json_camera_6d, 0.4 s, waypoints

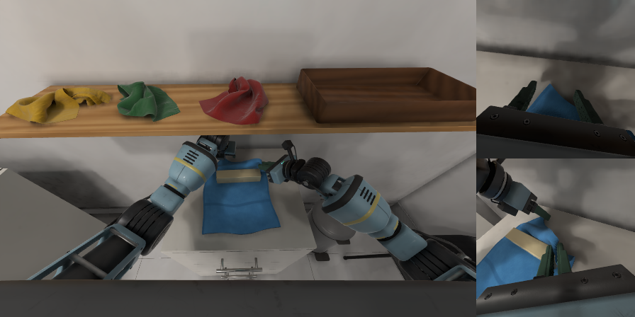R 97 28 626, -57 -7 82, 73 -51 46, 8. L -59 -17 725, 6 25 97, 99 7 -8, 72. Base. Head 0 49. Camera 1323, 0 -66 -75
{"right": {"position": [0.097, 0.028, 0.626], "rotation": [-0.389, -0.857, -0.337, 0.727, -0.511, 0.459], "gripper": 0.008}, "left": {"position": [-0.059, -0.017, 0.725], "rotation": [0.086, -0.965, 0.248, 0.995, 0.068, -0.079], "gripper": 0.072}, "base": [0.000, 0.000, 0.000], "head": [0.002, 0.851]}

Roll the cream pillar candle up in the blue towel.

{"right": {"position": [0.097, 0.028, 0.626], "rotation": [-0.389, -0.857, -0.337, 0.727, -0.511, 0.460], "gripper": 0.008}, "left": {"position": [-0.059, -0.005, 0.741], "rotation": [0.049, -0.935, 0.352, 0.998, 0.036, -0.044], "gripper": 0.072}, "base": [0.000, 0.000, 0.000], "head": [0.002, 0.849]}
